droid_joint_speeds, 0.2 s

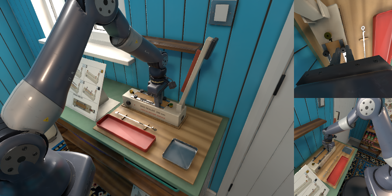R joints 39 55 74 0 51 83, 469 -332 104, 0 -1 -100, -85 53 -1, 18. Torso joints 584. Base. Camera -168 -311 600, 81 4 -59, 1 -100 -6

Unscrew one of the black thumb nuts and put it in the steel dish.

[0.00, 0.01, 0.00, 0.01, -0.01, -2.21, 0.86, 0.000, 0.000, 0.000, 0.00]
